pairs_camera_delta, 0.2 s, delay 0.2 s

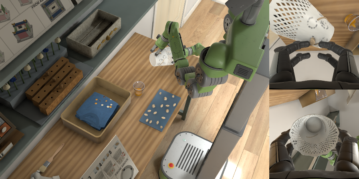R 227 -225 2028, -89 24 -40, 47 47 -75, 112, tips 18 -65 147, 18 63 147, -18 64 147, -18 -62 147. L 143 -251 1958, -29 41 86, -59 63 -50, 20, tips 18 18 131, 18 -18 131, -18 -18 131, -18 18 131. Base. Camera 1606, 3 -62 -78

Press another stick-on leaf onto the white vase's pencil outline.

R: position x=+0 y=+0 z=+0 rotation rx=-0.1 ry=-0.1 rz=+0.1 grip=-15 thumb thumb_x=-1 thumb_y=+28 thumb_z=+3 index index_x=+1 index_y=-44 index_z=+1 middle middle_x=+1 middle_y=-40 middle_z=+1 ring ring_x=+1 ring_y=+37 ring_z=+1 | L: position x=-3 y=+2 z=-2 grip=-1 thumb thumb_x=+0 thumb_y=+0 thumb_z=+0 index index_x=+0 index_y=+1 index_z=-1 middle middle_x=+0 middle_y=+0 middle_z=+0 ring ring_x=+0 ring_y=+0 ring_z=+0 | base forward=+0 left=+0 turn_left=+0.0
